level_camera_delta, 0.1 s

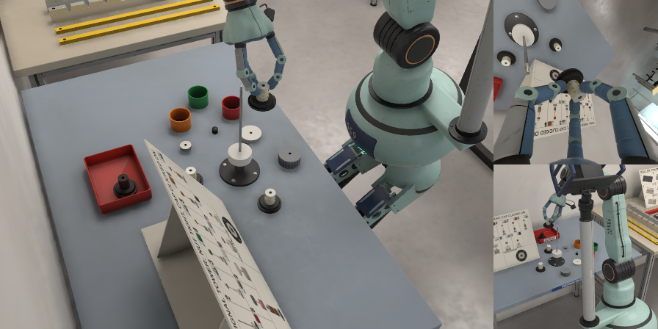R 44 625 774, 27 87 -42, 46 -50 -73, 25, tips 0 -25 147, 16 6 145, -17 8 145. Base. Camera 1712, 2 74 67, 100 -2 0

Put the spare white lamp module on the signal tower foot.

R472489536500500500485t500501500i489500496m512498495 B500500500
